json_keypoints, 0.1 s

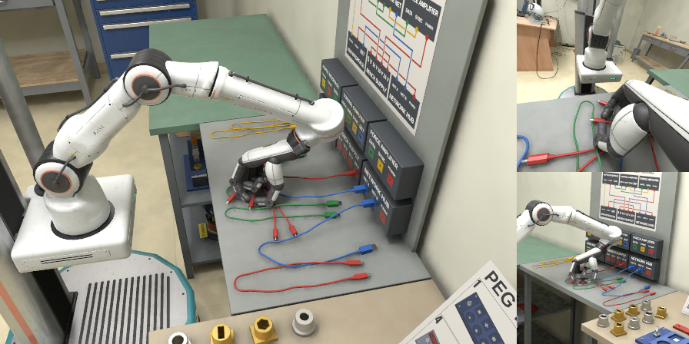R 524 -109 -2, -26 -29 -92, -82 57 4, 0, tips 25 51 154, 26 81 157, 9 62 105, -14 57 94, -30 56 85. Base. Camera 428 -953 775, 11 78 -62, 99 -16 -3
{"arm": {"points": [554.7, -73.9, 108.9, 532.0, -115.0, -2.0, 515.6, -103.5, -1.1], "thumb": [25.2, 50.8, 154.4], "index": [25.6, 81.0, 157.5], "middle": [9.1, 61.7, 105.1], "ring": [-14.0, 56.9, 93.9], "little": [-30.5, 55.5, 84.6]}, "base": [0.0, 0.0, 0.000]}

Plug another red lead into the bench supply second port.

{"arm": {"points": [554.3, -74.2, 106.6, 531.0, -115.0, -4.3, 514.7, -103.5, -3.3], "thumb": [25.2, 57.2, 151.3], "index": [27.0, 73.3, 152.8], "middle": [9.1, 61.2, 101.6], "ring": [-14.0, 56.9, 90.9], "little": [-29.5, 56.0, 81.6]}}
